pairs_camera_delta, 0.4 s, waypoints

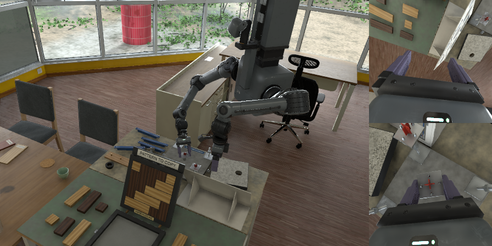R 3 220 2037, 11 99 -2, -96 11 -25, 58. L 154 188 1439, -6 83 55, 27 -52 81, 94. Base. Camera 1413, 5 -83 -55

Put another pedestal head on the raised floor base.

R: position x=+116 y=-60 z=+41 rotation rx=-1.5 ry=+22.2 rz=+14.8 grip=-10 | L: position x=+0 y=+0 z=+0 | base forward=+0 left=+0 turn_left=+0.0
